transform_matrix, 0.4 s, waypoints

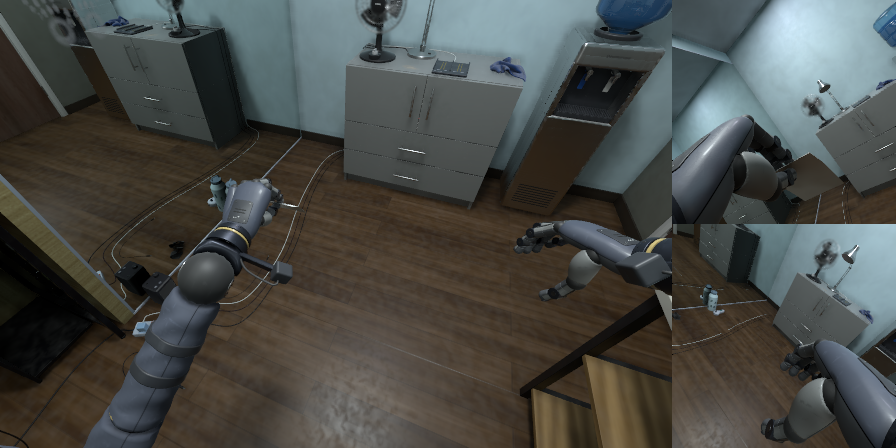R 463 -249 177, 11 25 -96, 95 25 17, 66, tips 15 6 125, 21 86 125, 4 87 126, -12 88 122, -28 90 109. L 553 212 173, 79 -3 -62, -62 3 -79, 0, tips 16 -38 124, 21 -50 125, 4 -52 125, -12 -48 121, -27 -49 109. Base. Head 10 45. Camera 132 14 562, 69 12 -71, 18 -98 0
right matrix: -0.285 0.952 0.110 0.463 0.935 0.251 0.249 -0.249 0.210 0.174 -0.962 0.177; gripper: 0.066; thumb: 0.015 0.006 0.125; index: 0.021 0.086 0.125; middle: 0.004 0.087 0.126; ring: -0.012 0.088 0.122; little: -0.028 0.090 0.109
left matrix: -0.044 -0.617 0.786 0.553 -0.999 0.028 -0.034 0.212 -0.001 -0.786 -0.618 0.173; gripper: 0.000; thumb: 0.016 -0.038 0.124; index: 0.021 -0.050 0.125; middle: 0.004 -0.052 0.125; ring: -0.012 -0.048 0.121; little: -0.027 -0.049 0.109
base: 0.000 0.000 0.000
head: 0.178 0.789

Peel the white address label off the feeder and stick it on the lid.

right matrix: -0.285 0.952 0.112 0.462 0.935 0.251 0.249 -0.248 0.209 0.176 -0.962 0.177; thumb: 0.015 0.007 0.124; index: 0.021 0.087 0.125; little: -0.028 0.089 0.109
left matrix: -0.044 -0.616 0.787 0.552 -0.999 0.028 -0.034 0.212 -0.001 -0.787 -0.617 0.173; thumb: 0.016 -0.043 0.122; index: 0.021 -0.046 0.124; middle: 0.004 -0.050 0.124
base: -0.081 0.001 -0.036
